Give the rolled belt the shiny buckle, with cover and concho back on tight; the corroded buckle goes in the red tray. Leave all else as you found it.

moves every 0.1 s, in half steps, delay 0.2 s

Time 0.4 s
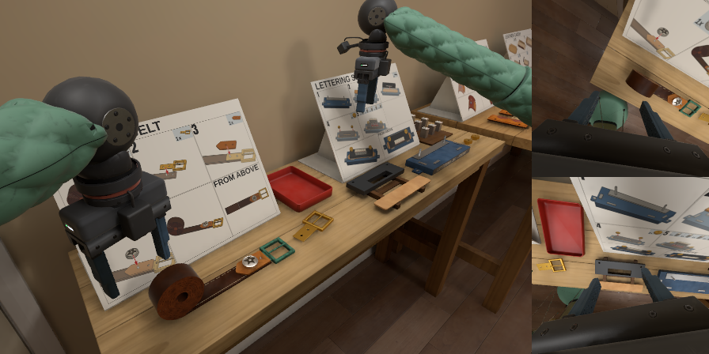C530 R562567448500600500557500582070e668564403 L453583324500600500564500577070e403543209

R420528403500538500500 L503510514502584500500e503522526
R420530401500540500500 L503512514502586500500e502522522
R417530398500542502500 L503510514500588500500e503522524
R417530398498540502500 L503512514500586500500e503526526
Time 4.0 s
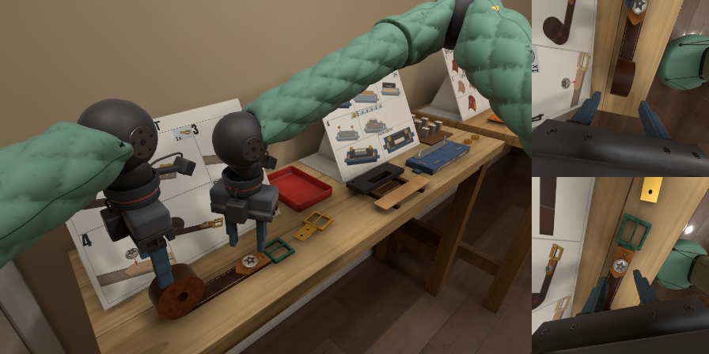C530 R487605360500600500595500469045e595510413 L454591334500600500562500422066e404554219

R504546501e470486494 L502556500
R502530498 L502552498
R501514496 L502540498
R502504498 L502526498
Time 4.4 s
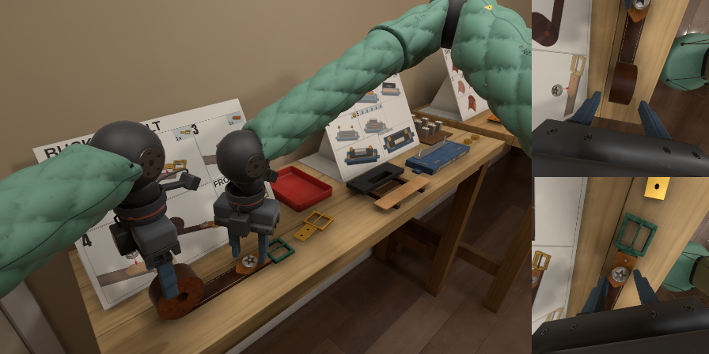C530 R488613361500600500595500469045e592509413 L455600334500600500561500421066e404559220

L502514498e500506502
L502508498e500502502
Le501504504
Re488502500
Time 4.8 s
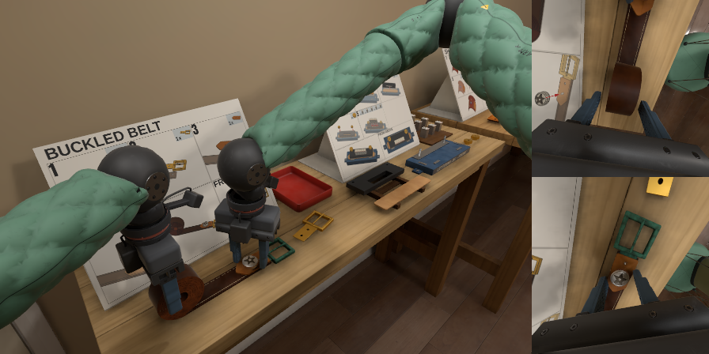C530 R488616361500600500595500469045e591509413 L455607334500600500561500421066e404562219

L500496498500500500460
L500496498500500500460
L501500496500500500460
L502496498500500502460
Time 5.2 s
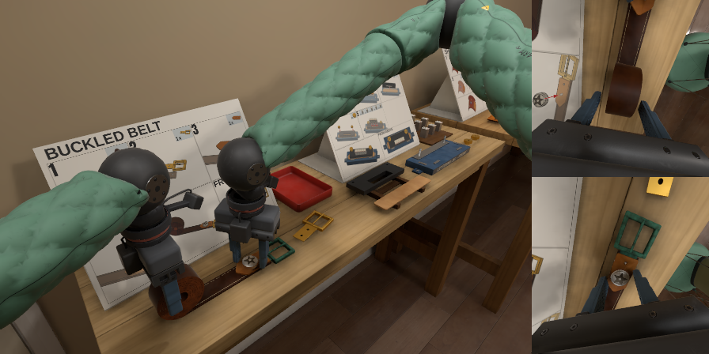C530 R488616361500600500595500469045e591509413 L455607334501600500561500421066e404561219

L502496498500500502462
hold
hold
hold
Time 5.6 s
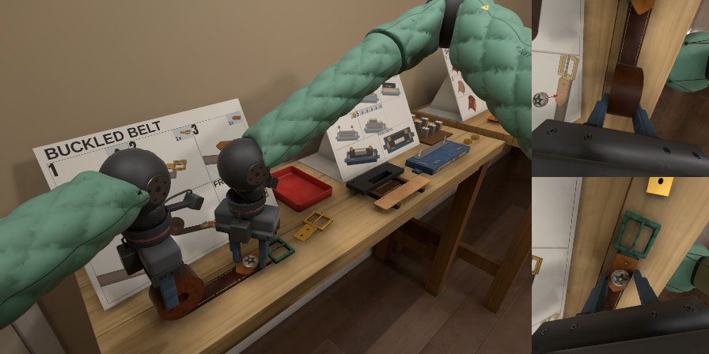C530 R488616361500600500595500469045e591509413 L455607334500600500561500421037e404561219

R502498498
R502498500500500500460
R502498500500500500460
R500498498500500500460
R500498498500500500469 L500496498500500500500
R500498498500496500500
R502498498500472500500
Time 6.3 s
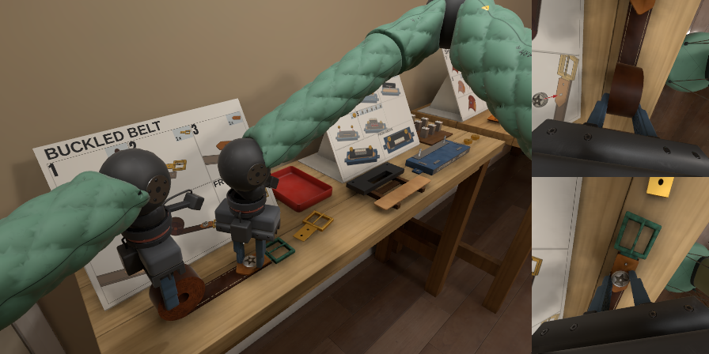C530 R488616361500600500595500469030e592509413 L455607334500600500561500421037e404561219

R502498498500442500500
R502498498500416500500e491520508 L502496498500500502500
R502498498502400500500
R502498498500392500500e494522509
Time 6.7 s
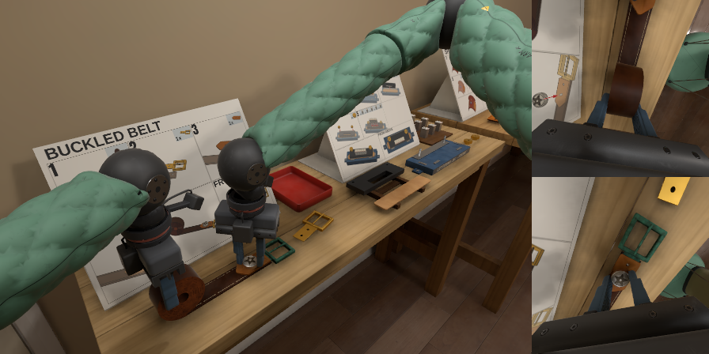C530 R488616361500600499599500489030e592510413 L455607334500600500561500421037e404561219

R501498496500390500500e488502500 L499496496
R502498498500390500500e485488495
R502498498500392500500
R502498498500390500500
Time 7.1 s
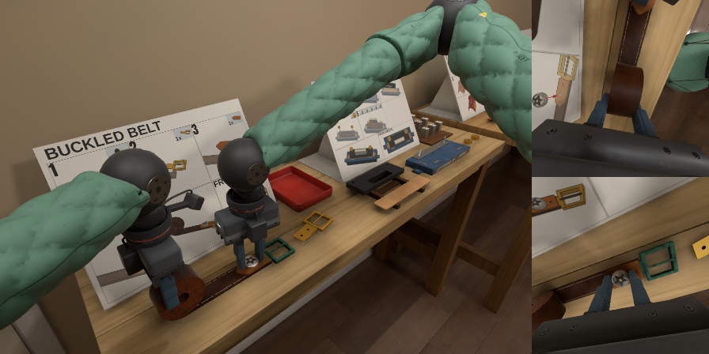C530 R488616361500600499581500559030e592512414 L455607334500600500561500421037e404561219

R502498498500392500500e493524507
R502498498500390500500e493516505 L500496498
R502498498500392500500e487488494
R502498498500390502500
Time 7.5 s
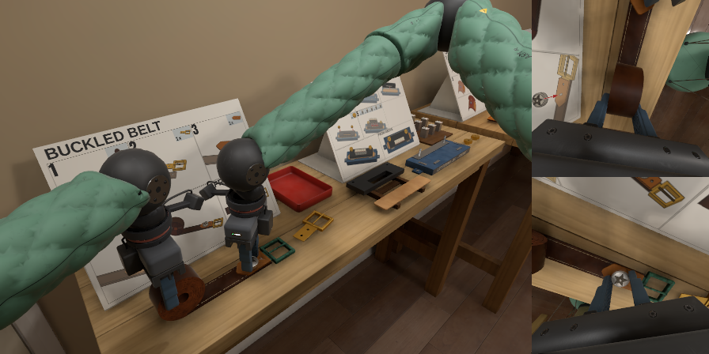C530 R488616361501600500508500600030e592512414 L455607334500600500561500421037e404561219

R502498498500388500500
R502498500500390500500
R502498500502392500500e493520507
R502498500502390500500
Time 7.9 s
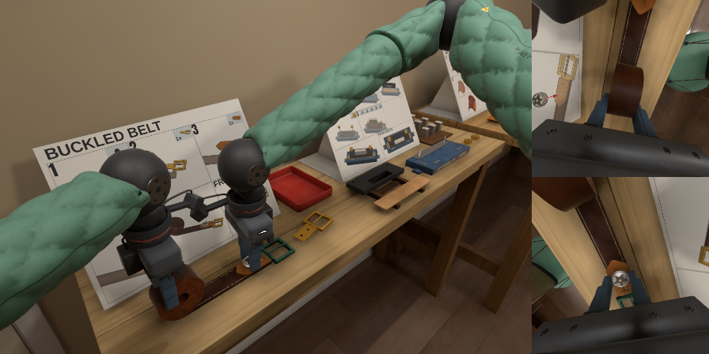C530 R488616361500600500443500582030e592511413 L455607334500600500561500421037e404561219

R502498498500390500500e485490495
R500498498500390500500
R500498498502390500500
R502498500502390500500
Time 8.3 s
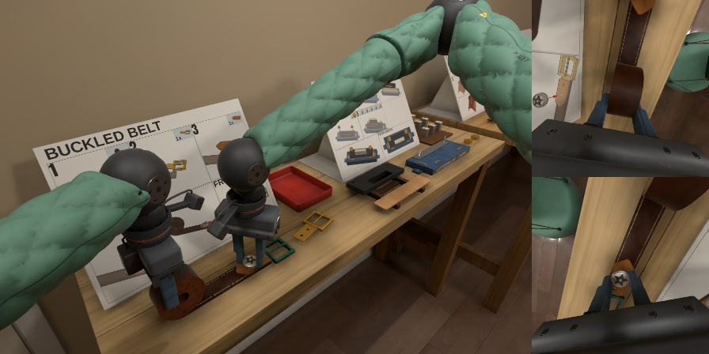C530 R488616361500600500402500519030e592512414 L455607334500600500561500421037e404561219

R502498500500390500500e496522509
R502498498500392500500
R502498498500390500500e487490496
R502498498500392502500
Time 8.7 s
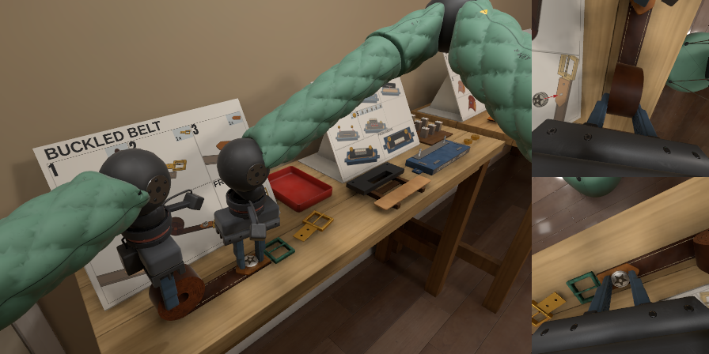C530 R488616361500600500423500436030e592513414 L455607334500600500562500421037e404561219

R500498498500396502500
R502498498500414500500
R502498498500442500500
R502498498500468500500
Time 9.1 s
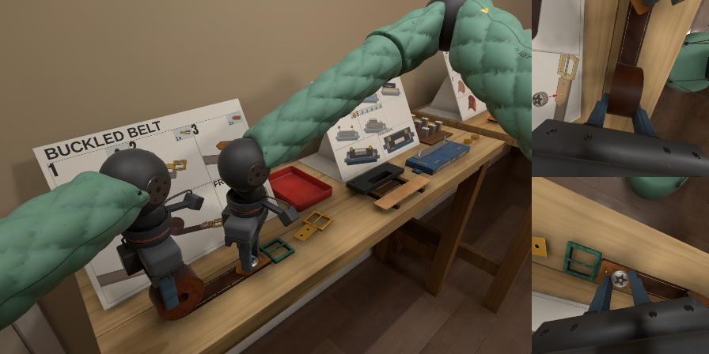C530 R488616361500600500487500401030e592511414 L455607334500600500562500421037e404561219

hold
hold
hold
R500498498500504500510
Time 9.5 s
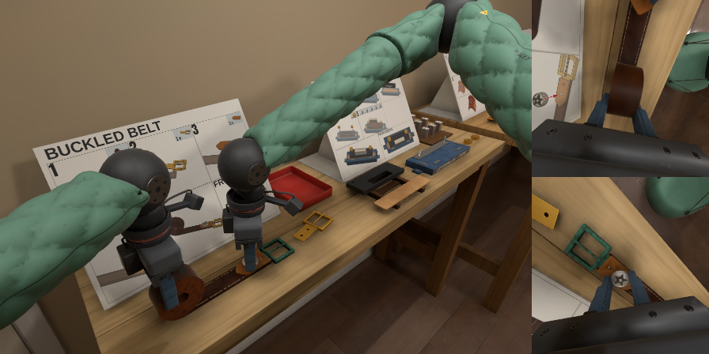C530 R488616361500600500507500400030e592512414 L455607334500600500562500421037e404561219

R500498498500512500500
R500498498500538500500
R502498498500566500500e487498498
R502496498500592500500
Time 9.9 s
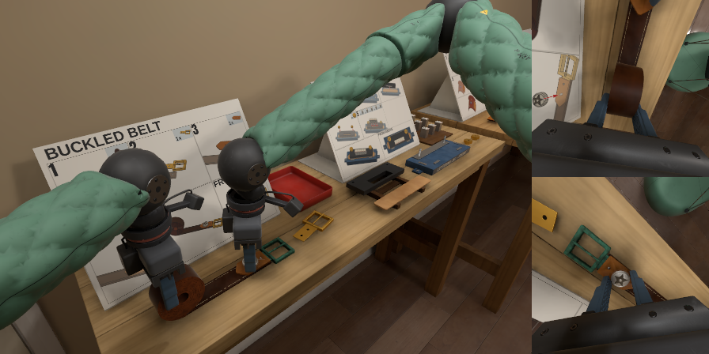C530 R488616361500600500501500400040e592512414 L455607334500600500562500421037e404561219

R502496498500608500500
R500496498500616500500e482486493
R499496496500618500500
R502498498500620500500
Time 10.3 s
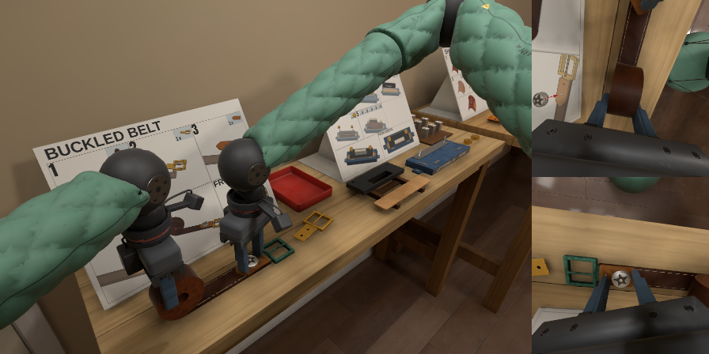C530 R488616361500600500431500428040e591508412 L455607334500600500562500421037e404561219

R502496498500616500500e482484491
R502496498500618500500
R502498498500618500500
R500496498500616500500e477480488
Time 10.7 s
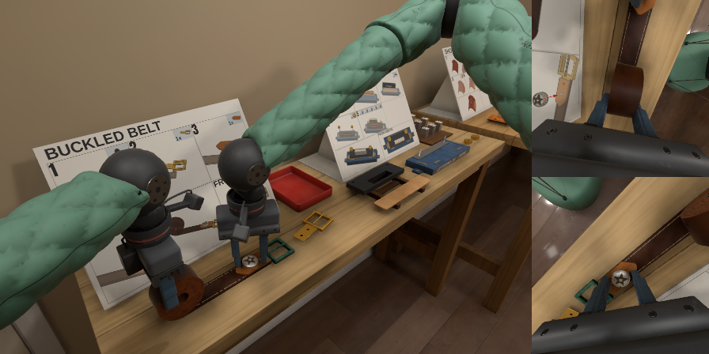C530 R488616361500600500400500504040e590503410 L455607334500600500561500421037e404561219

R500496498500618500500
R502498498500616498500
R502498498500618500500e477478486
R502496498500618500500
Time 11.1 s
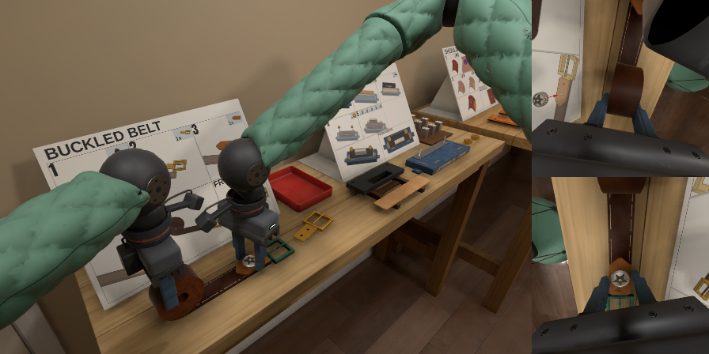C530 R488616361500600500436500577040e588497407 L455607334500600500561500421037e404561219

R502496498500618500500
R500496498500618500500
R499496496500616500500
R502496498500616500500
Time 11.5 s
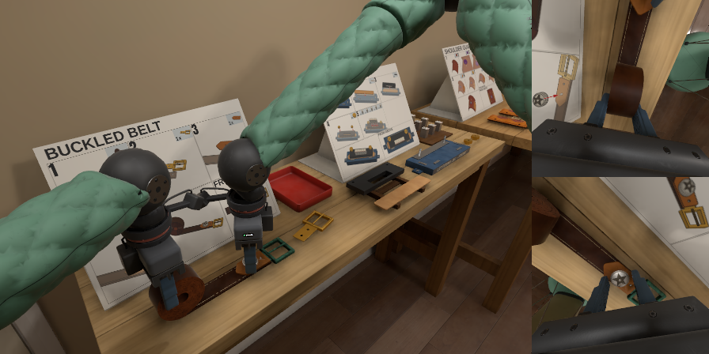C530 R488616361500600500515500599040e585491403 L455607334500600500562500421037e404561219

R502496498500616500500
R502496498500616500500
R502496498500618500500
R502498498500618500500
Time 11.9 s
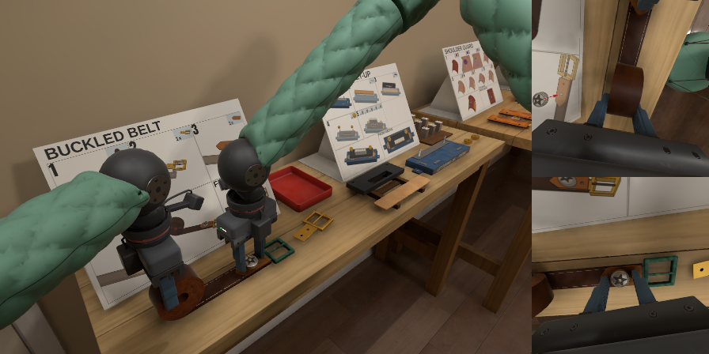C530 R488616361500600500583500556040e581482397 L455607334500600500562500421037e404561219

R500496498500612500500
R499496496500590500500e480498494
R500496498500562500460e503532526
R502498500500530500500e512546539
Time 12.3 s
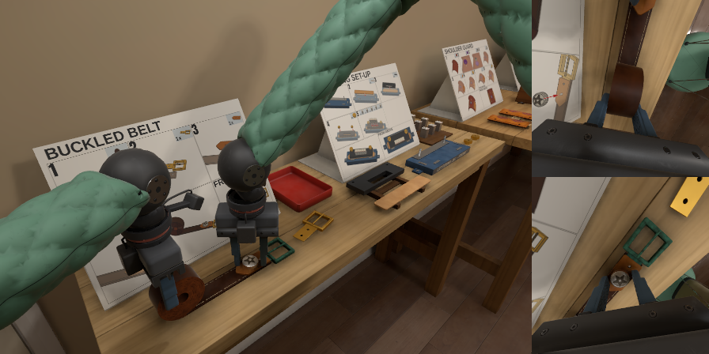C530 R488616361500600500599500490040e577474390 L455607334500600500562500421037e404561219

R502498500500502500500e510548539
R501498494500464500500e524582563
R501498496500432500500e527592566
R502498500500406500500
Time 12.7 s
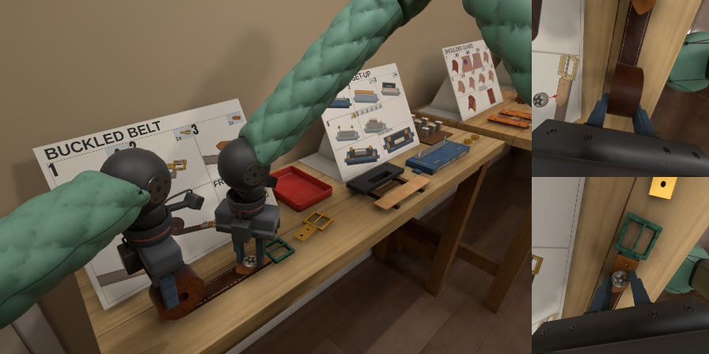C530 R488616361500600500598500480030e582484399 L455607334500600500561500421037e404561220

R500498498500392500500
R499498496500384500500
R499498496500382502500e505546526
R502498498500384500500
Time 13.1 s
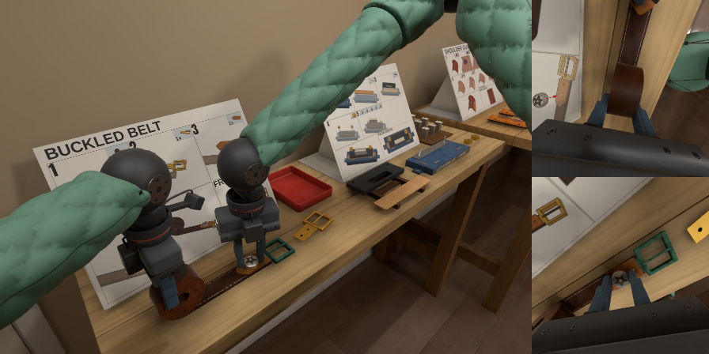C530 R488616361501600500586499551030e586495405 L455607334500600500561500421037e404561219

R502498498500382500500 L502496498500500500500
R502496498500388500500e496518509
R502496498500390500500
R502496498500388500500
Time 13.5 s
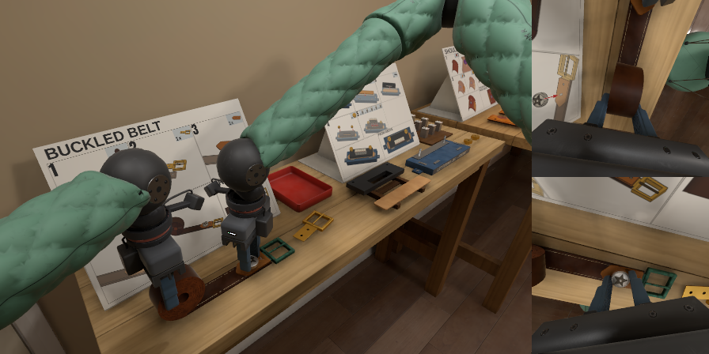C530 R488616361500600500522500598030e588500409 L455607334500600500562500421037e404561219

R502498498500386500500
R502496498500384500500
R502496500500384500500e499532515
R502496500500382500500
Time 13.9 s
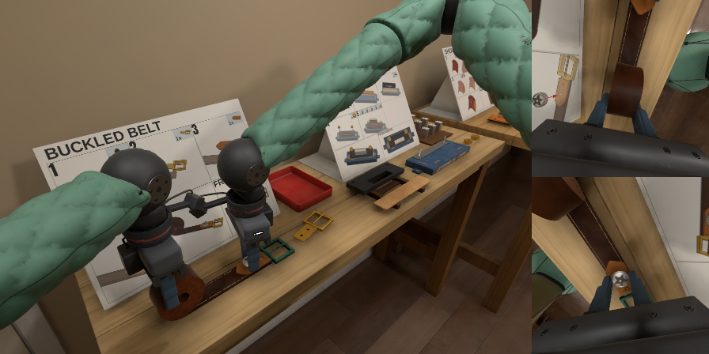C530 R488616361500600500454500589030e589503410 L455607334500600500562500421037e404561220

R502498498500380500500
R502496498502382500500e494526509
R502496498502384500500
R502498498500382500500
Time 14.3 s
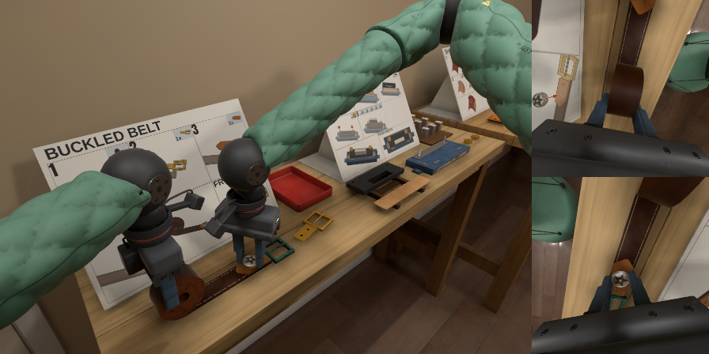C530 R488616361500600500403500525030e591507412 L455607334500600500562500421037e404561219

R500496500500382500500e496524509
R500496500502384500500
R500496498502384500500e496524511
R502496498500384500500
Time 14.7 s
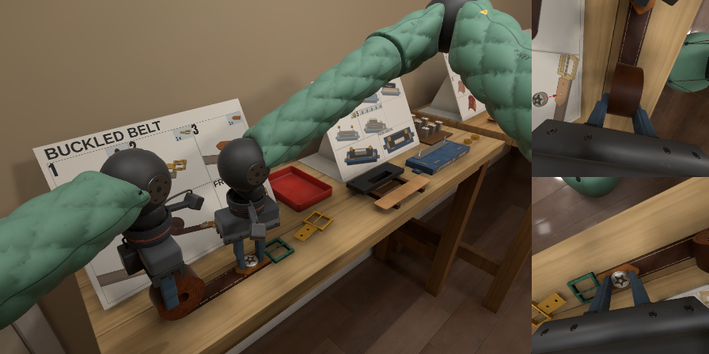C530 R488616361500600500423500436030e592512414 L455607334500600500562500422037e404561219

R502496498500386500500 L502496498
R502496498500406500500e487492496
R500496498500432500500e484478491
R499496496500462500500
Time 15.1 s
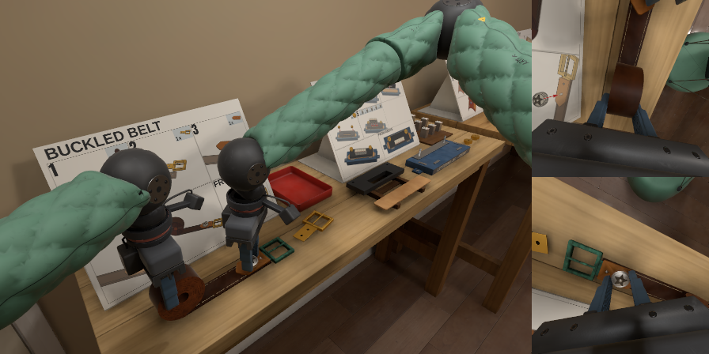C530 R488616361500600500490500400030e593514415 L455607334500600500562500421037e404561219

hold
hold
R502496500500504502510
R502496498500512502500
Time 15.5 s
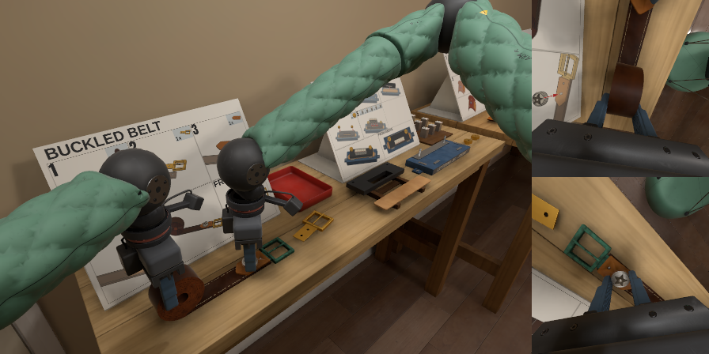C530 R488616361500600500507500400030e592512414 L455607334500600500562500421037e404561219

R500496498500538500500
R499496496500566500500
R500498498500592500500
R502498498500608500500e485488495
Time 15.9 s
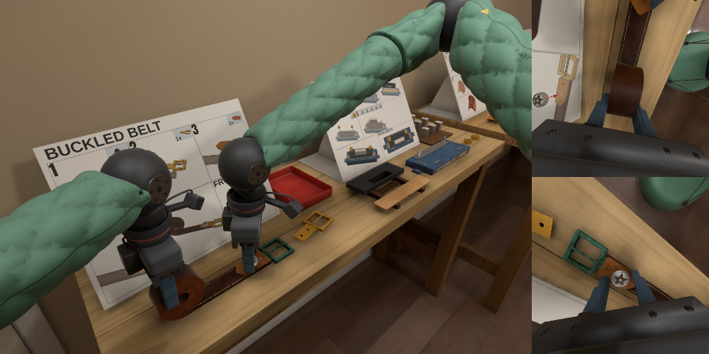C530 R488616361500600500489500401040e592511414 L455607334500600500562500421037e404561219

R502496498500616500500
R502496498500620498500
R502496498500616498500e480484492
R502496498500616500500
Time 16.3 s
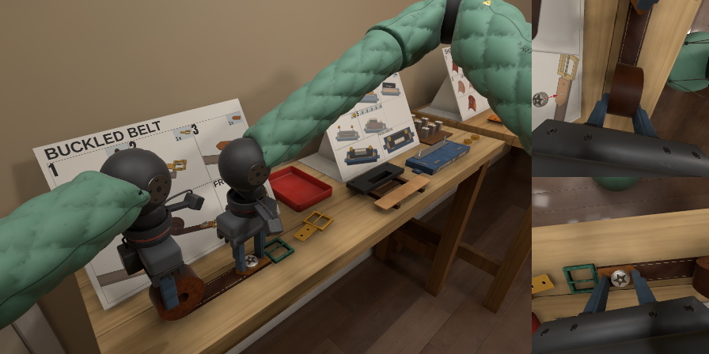C530 R488616361500600500417500445040e591506411 L455607334500600500562500421037e404561219

R502498498500616500500
R500496498502616500500e478480490
R500496498500618500500
R501498496500616500500
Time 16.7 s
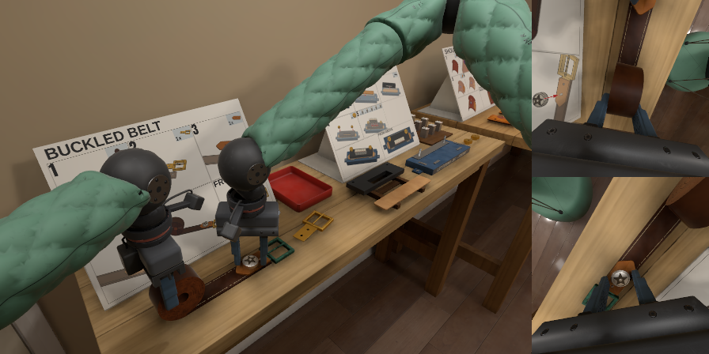C530 R488616361500600500401500514040e590502410 L455607334500600500561500421037e404561219

R502498498500616500500
R500496498500618500500
R502496498500616500500
R502496498500616500500
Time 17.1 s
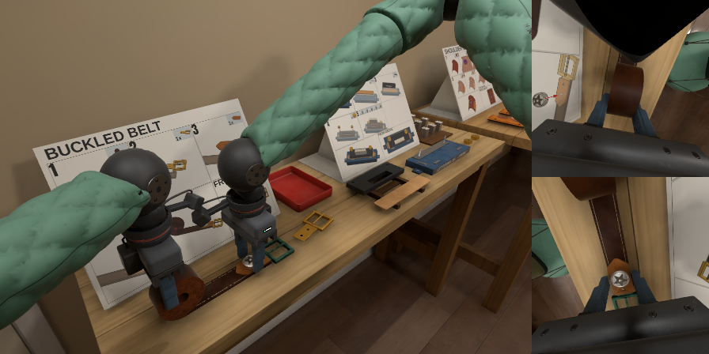C530 R488616361500600500444500583040e587496407 L455607334500600500561500421037e404561219

R502496498500618500500
R502496498500616500500
R499496496500616500500
R500496498500618500500
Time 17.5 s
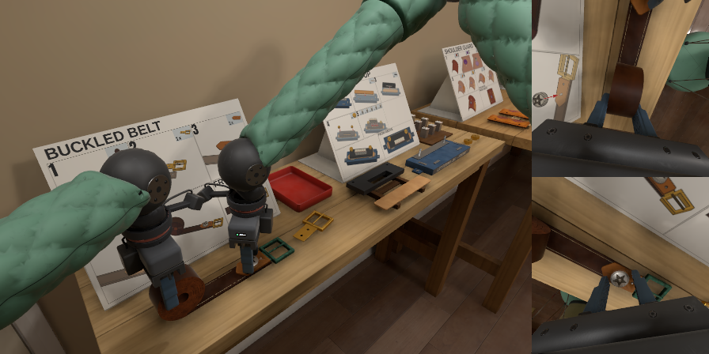C530 R488616361500600500524500597040e584489402 L455607334500600500561500421037e404561219

R502496498500616500500
R502496498500618500500
R501496496500616500500
R500498498500612500500e463468464
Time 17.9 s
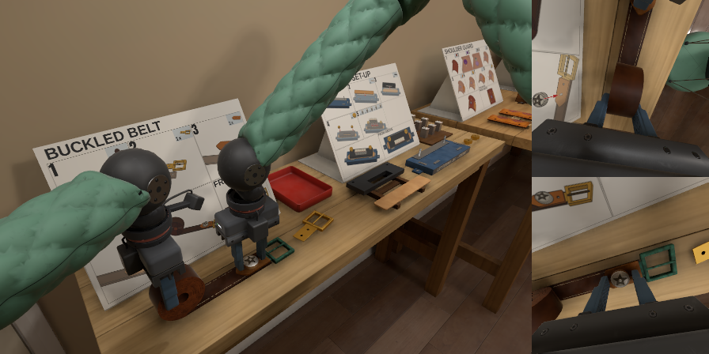C530 R488616361500600500588500547040e580480395 L455607334500600500561500421037e404561219

R500496498500588500500e482498493
R502496498500560500460e503530526
R502498500500530500500e507540537
R502498500500502500500e510546539
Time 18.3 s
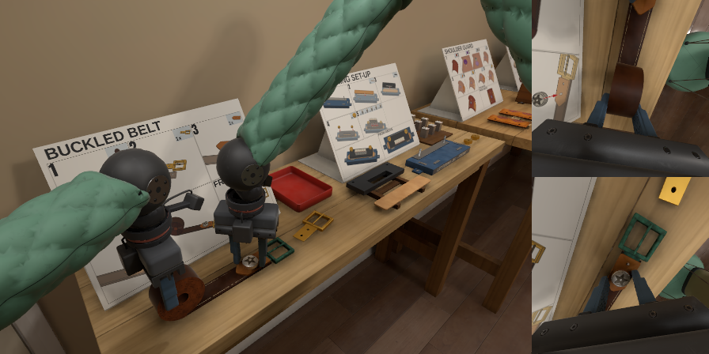C530 R488616361500600500598500478040e576472388 L455607334500600500561500421037e404561220

R502496498500466500500e521570555
R499496496500434502500e523574557
R500496498500408502500
R502496498500394500500
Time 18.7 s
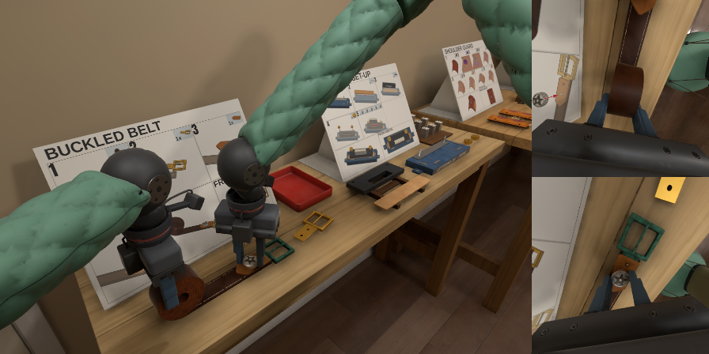C530 R488616361500600500600500493030e583485399 L455607334500600500562500421037e404561220

R501496496500386500500
R500496498500384500500
R500496498500384500500e505546527
R502496498500382500500
